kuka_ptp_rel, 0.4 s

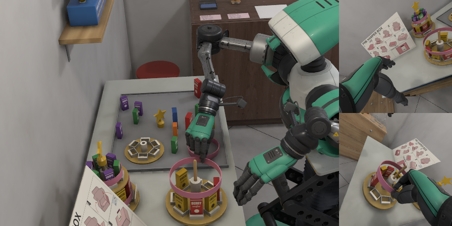R joints 106 38 -94 123 63 -44 41, 433 80 122, 11 21 -97, 52 82 23, 0, tips 15 42 124, 16 53 125, 6 45 63, -10 43 56, -22 42 51. L joints 101 112 -54 132 101 -83 24, 352 382 260, 0 0 -100, -100 0 0, 96, tips 15 12 123, 21 -106 124, 4 -106 125, -13 -107 122, -28 -104 102. Torso joints 190. Base. Camera 632 1090 1009, -8 -82 -57, -99 14 -6

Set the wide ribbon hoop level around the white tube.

R: PTP_REL {A1 -1.19, A2 -0.13, A3 -0.54, A4 -0.12, A5 -1.83, A6 0.45, A7 0.49}
